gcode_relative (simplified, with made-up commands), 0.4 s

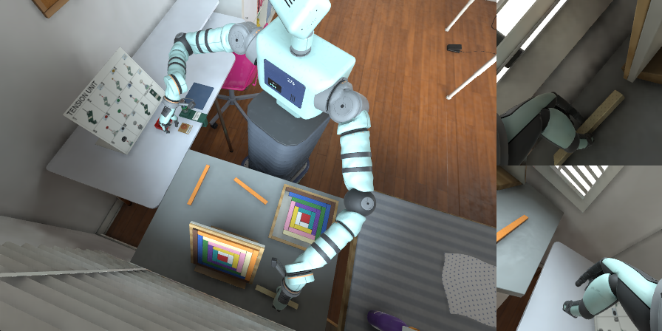R 469 -279 133, -1 0 -100, 100 0 -1, 18, tips 12 18 105, 12 61 106, 6 36 62. L 628 478 18, 1 0 -100, -94 -35 -1, 12, tips 13 -22 104, 13 -55 105, 5 -36 62. Base. Camera 623 330 940, -29 -29 -91, -70 72 0

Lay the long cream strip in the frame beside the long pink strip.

T2 G91 G1 X-0.1 Y0.4 Z-1.3 A0.0 B0.1 C0.5 S4.1
T2 M100 (thumb) 0.2 -3.8 0.1
T2 M100 (index) 1.1 6.9 0.6
